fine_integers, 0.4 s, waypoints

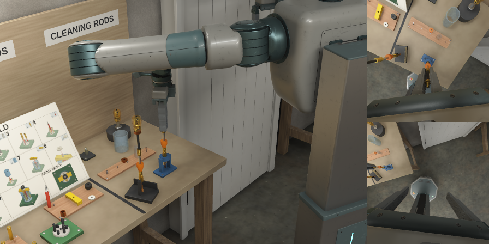R 362 -28 457, 0 0 -100, 0 -100 0, 128. L 398 374 190, 0 0 -100, 87 -49 0, 12. Base. Camera -1003 885 1032, 81 -34 -48, -40 -92 -2
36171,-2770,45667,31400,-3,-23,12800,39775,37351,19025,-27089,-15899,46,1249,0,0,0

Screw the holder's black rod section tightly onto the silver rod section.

36157,-2771,45636,31400,-3,-39,12800,39816,37320,19016,-31397,-1180,55,843,0,-10,-3
